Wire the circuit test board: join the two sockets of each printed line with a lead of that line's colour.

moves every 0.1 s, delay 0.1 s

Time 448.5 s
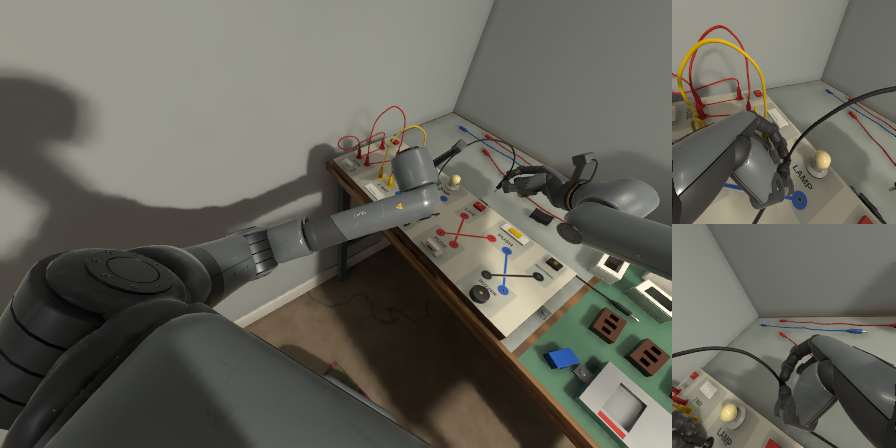C551 R604607371432556547564514576000t517536607i525557609m506545563r486543556e620548245 L564616377565575509527488404000t517466608i525445609m506455564r486457556e460604315 E528552

hold
hold
hold
hold
hold
L500503500500500499500t502489495i499510494
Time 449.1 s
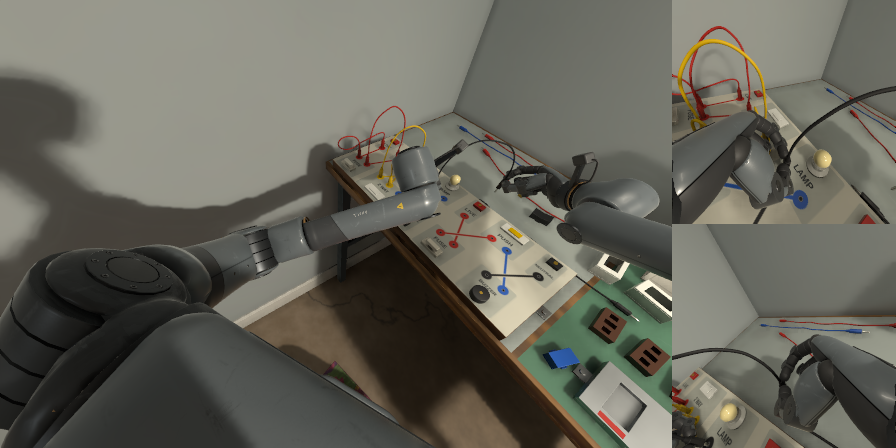C551 R604607371432556547564514576000t517536607i525557609m506545563r486543556e620548245 L564616377565576509527488404000t516466608i525445609m506455564r486457556e460604315 E528552

L500504501500500498500t503487494i499512493
L500505501500500498500t503487493
L500506500t504484492i499514491
Lt504481490i499516489
Lt505479488i499518487
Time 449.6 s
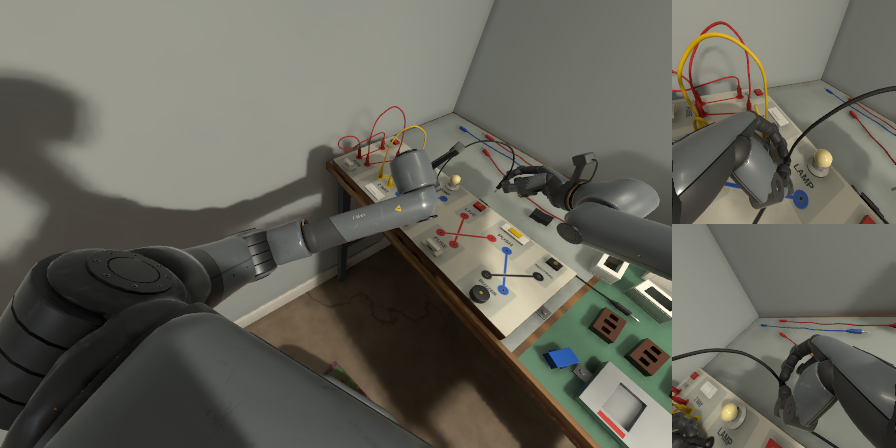C551 R604607371432556547564514576000t517536607i525557609m506545563r486543556e620548245 L564618377566574509527488404000t516466608i525446609m506455564r486457556e459605314 E528552

hold
Lt505482490i499516489m500500499
Lt505481490i499517489
Lt504485493i499513492r500500499
Lt503486493
